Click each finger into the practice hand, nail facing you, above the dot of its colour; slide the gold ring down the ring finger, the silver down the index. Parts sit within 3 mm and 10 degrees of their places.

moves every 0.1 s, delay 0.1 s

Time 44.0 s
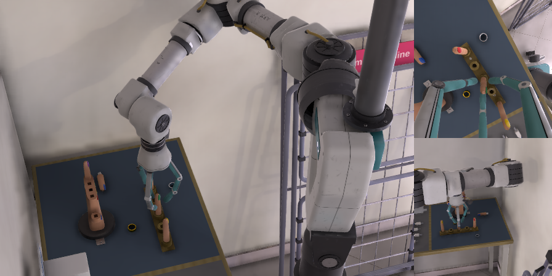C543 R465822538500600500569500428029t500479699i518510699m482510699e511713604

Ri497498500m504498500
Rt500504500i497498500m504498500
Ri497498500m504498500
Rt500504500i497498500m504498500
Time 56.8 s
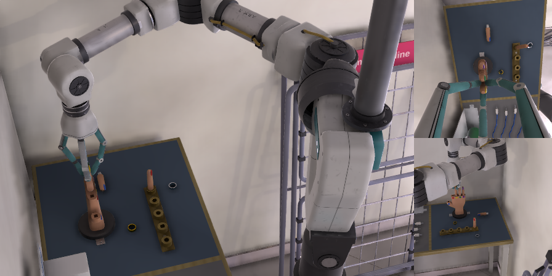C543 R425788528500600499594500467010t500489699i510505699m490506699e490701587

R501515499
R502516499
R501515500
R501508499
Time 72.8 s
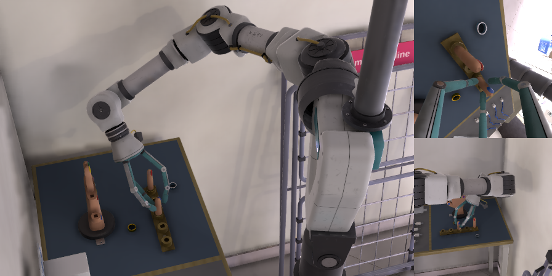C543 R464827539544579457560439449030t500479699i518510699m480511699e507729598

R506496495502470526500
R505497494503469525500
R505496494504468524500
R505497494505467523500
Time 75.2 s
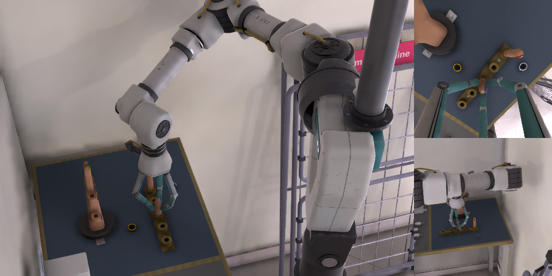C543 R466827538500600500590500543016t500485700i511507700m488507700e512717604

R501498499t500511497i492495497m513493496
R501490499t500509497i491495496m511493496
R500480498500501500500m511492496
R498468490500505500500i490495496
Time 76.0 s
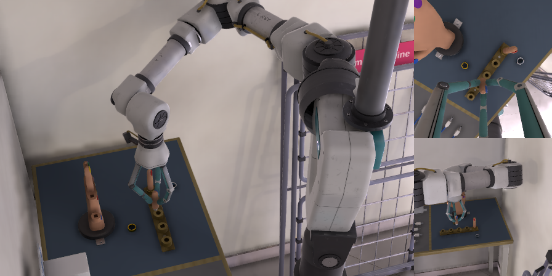C543 R464815533500600500594500534013t500487699i511507699m490507700e510714603

R454467464500527500500e461489470
R450470467500527500500i488494495e463490469
R448473470500527500500
R448478475500526500500t500510497m513490495
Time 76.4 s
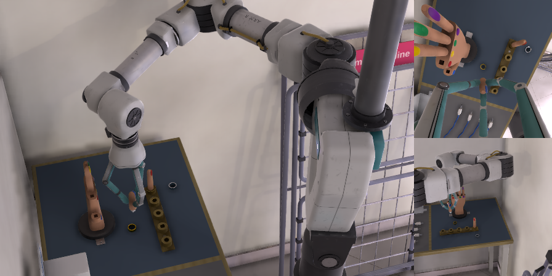C543 R449804522500600500600500505013t500487699i511507699m490507700e497711593

R451484481500526501500
R462494491500523501500
R473502499500520501500i488493495m514490494
R486505502500513501500i487493495
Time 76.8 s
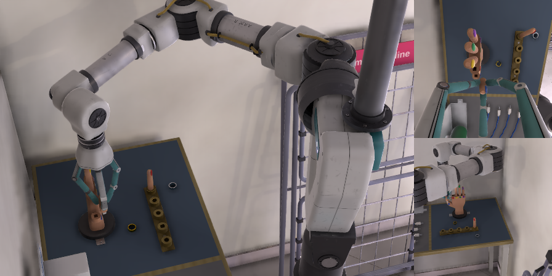C543 R433799515500600500597500476013t500487699i511507699m489507700e487710583

hold
Rt500511497
hold
hold
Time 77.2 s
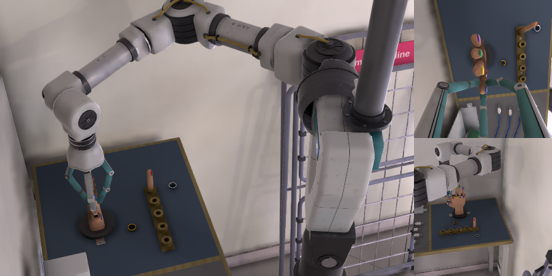C543 R429800516500600500594500465013t500487699i511506699m489507700e486711582

R501499500499503500500
R501499500497506500500
R501500500497506500500
R501501499498504500500
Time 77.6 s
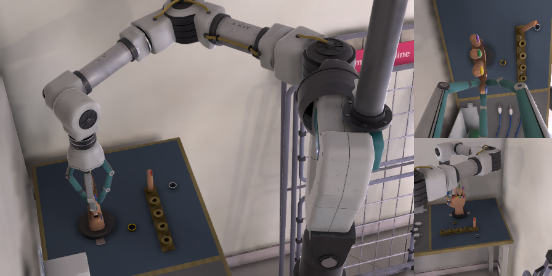C543 R429800516500600499593500462012t500487699i511507699m489507700e487711582

R501502498
R501503498
R501506498
R502508499
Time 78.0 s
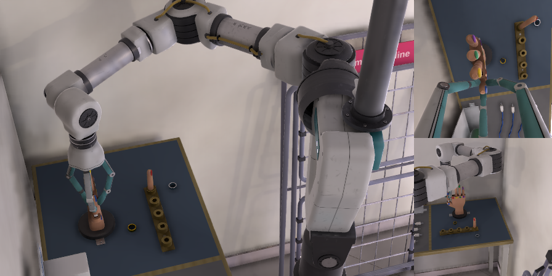C543 R429801516500600497591499459012t500487699i511507699m489507700e487712583

hold
R501503499
hold
hold
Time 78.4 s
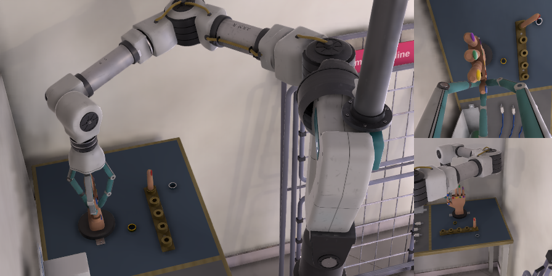C543 R429803516500600497591499459012t500487699i511507699m489507700e487713583

hold
R501504499
R501508499
R501513499
R501516499
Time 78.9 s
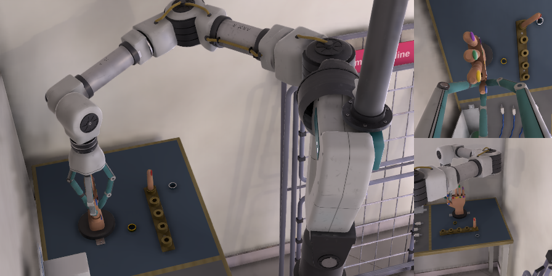C543 R429804516500600497591499459012t500487699i511507699m490507700e487713583

R501517500
hold
R501507500
R502499500
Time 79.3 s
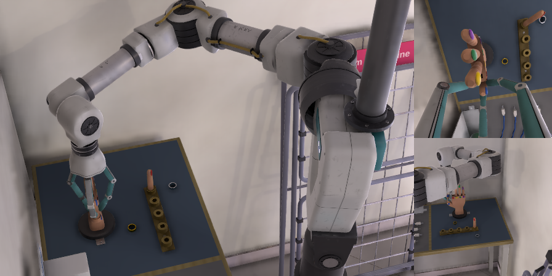C543 R429806516499600497591499459012t500488699i511507698m490506699e487715582

R502494500
R502492500
R502492499t500511496m515492494
hold
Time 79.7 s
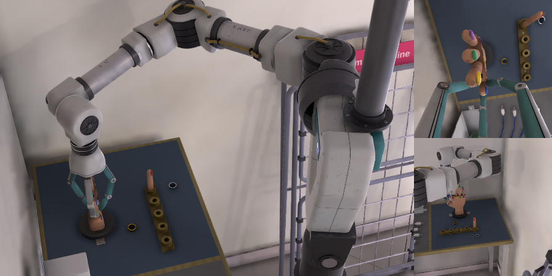C543 R429806516500600497591499459013t500487700i511507699m489506700e487714583

hold
R501494499t500509497i491494496m512494495
R501495499t500503499i497498499m504498499
Rt500499500i501500500m499500500
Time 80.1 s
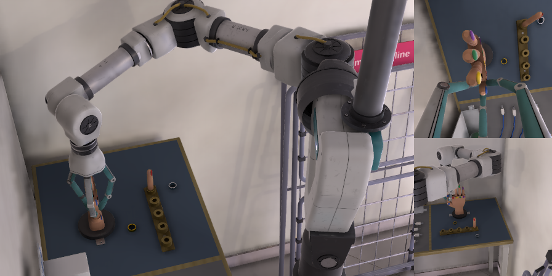C543 R429805516500600497591499459013t500487699i511507699m489506700e487714583

Rt500498500i501500500m499500500
R502496499t500498500i501501500m499501500
R501496499t500498500i502501500m498501500
R501488499t500495500i505503500m495503500
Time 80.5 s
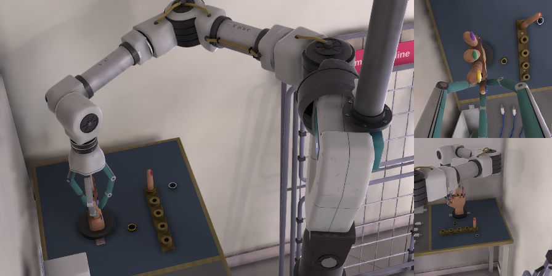C543 R429804516500600497591499459017t500485700i513508699m487507700e487713583

R502478499t500494500m494503499
R505462499500502500500t500496500e503480506
R511451500501504500500i502500500e505475508
R520445508501505500500
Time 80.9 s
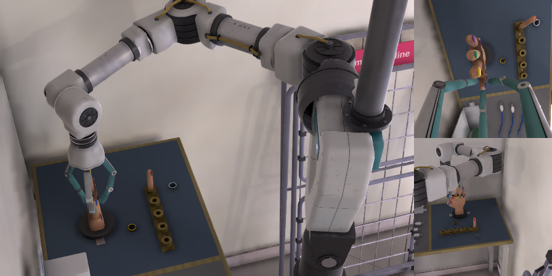C543 R429799516500600497591499459029t500479700i517511700m482510699e487711583

R530449518501506499500
R538466532501506499500
R542485542501506499500
R542506549501506499500m501500500
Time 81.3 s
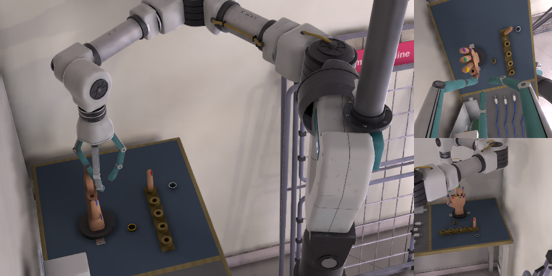C543 R437782521499600498588500453030t500479700i518510700m481511699e494703591

R539519550501507499500
R535530549501507499500
R532536547501507499500
R528541545501506500500
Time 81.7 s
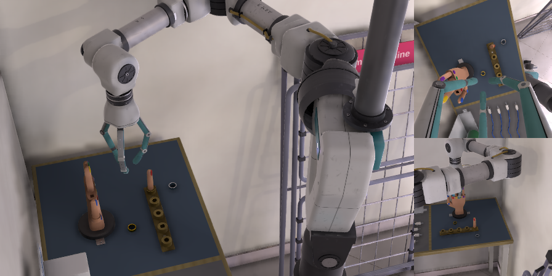C543 R451788540500600499584499446030t500479700i518510700m482511699e513706606

R524546543501506500500e541511521
R519550540501506500500e531511514
R512553536501506500500
R506553527501506500500
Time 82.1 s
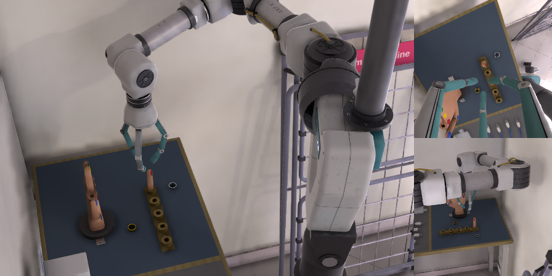C543 R458804554500600500580500440030t500479700i519510700m482511699e524710611

R501550518
R499540508500503500500
R499530503
R500517500
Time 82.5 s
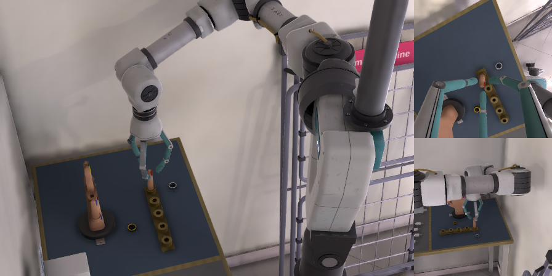C543 R459819560500600500577500436029t500479700i519510700m482511699e524714611

hold
hold
hold
hold
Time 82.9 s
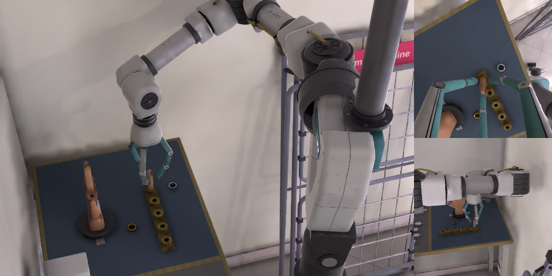C543 R459823561500600500577499436029t500479700i519510700m482511699e523715610

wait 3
R500498498
hold
hold
R501498499t500505500i495498500m504498500
hold
Rt500505500i496497500m504498500
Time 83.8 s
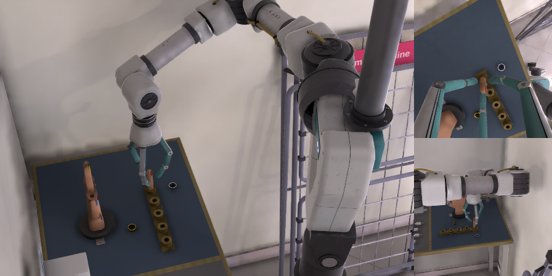C543 R459823560500600500577500436027t500480700i518510700m483510699e523715610

Rt500505500i496497500m504498500
Rt500505500i496497500m504498500
Rt500505500i495498500m504498500
Rt500506500i495498500m504497500
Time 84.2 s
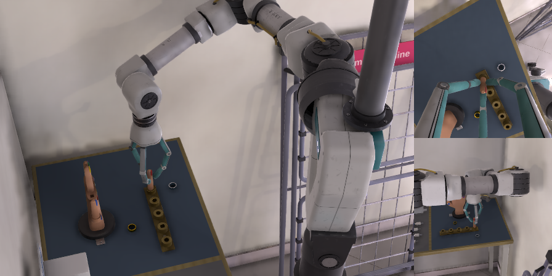C543 R459823560500600500577500436013t500488700i511506700m488507699e523715610

Rt500504498i495497498m504497498
Rt500507497i491494496m509494496
R501498499t500510495i486491493m515491493
R501489498i486492494m514492494
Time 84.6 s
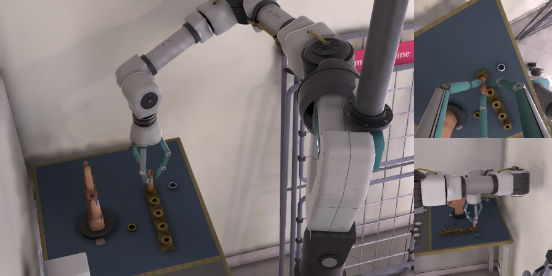C543 R459823560500600500577500436011t500489699i510505700m489507699e523715610

R500477497
R496463489501497501500
R491453479501494501500t500509497i486493494
R484449467500491500500e480485492
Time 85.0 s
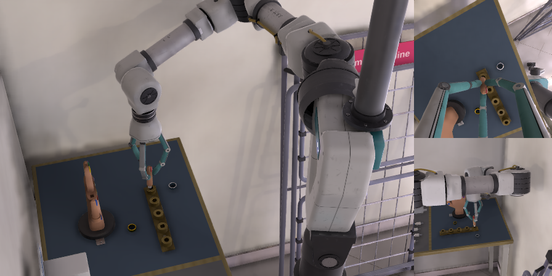C543 R458818560500600500577500436010t500490699i510505699m489506699e524714611

R480450457500490499500e469485486
R475452452500489500500e463485481
R473455449500488500500
R471456448500488500500
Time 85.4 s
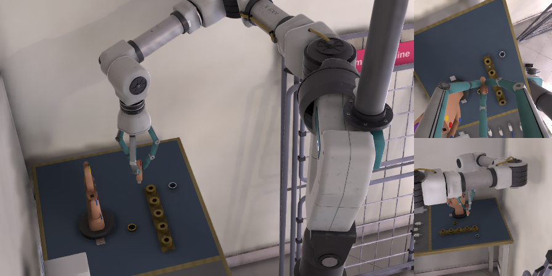C543 R452801548500600500583500445010t500490699i510505699m489506699e515709607

R470458448500488500500
R467460448500488500500
R465464451500488500500
R461475461500488500500i486494494m514493494
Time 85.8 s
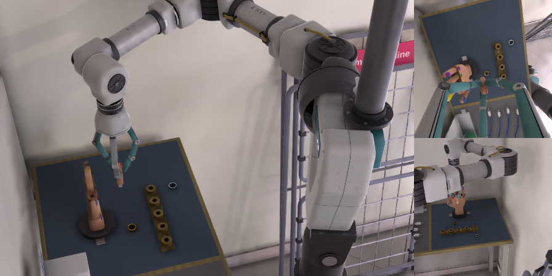C543 R442788531500600500590500457010t500490699i510505699m489506699e500705597

R460489474500488500500
R468504492500489501500e484501483
R480513504500491501500
R492513508500494501500
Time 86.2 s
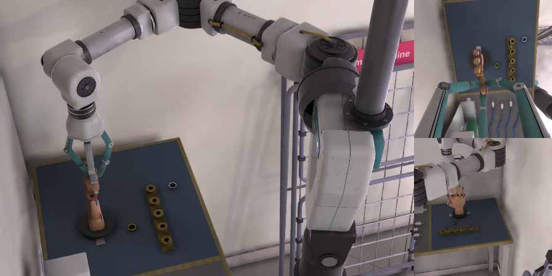C543 R429782521501600500595499470010t500490699i510505699m489507699e489703586

hold
hold
hold
hold
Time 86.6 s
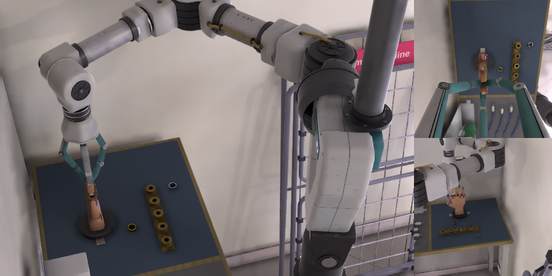C543 R426786523500600500597500475010t500490699i510505699m489507699e489704586

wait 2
R500499499500501498500
R499500499499502497500i485495494
R499502499
R500504499500501498500
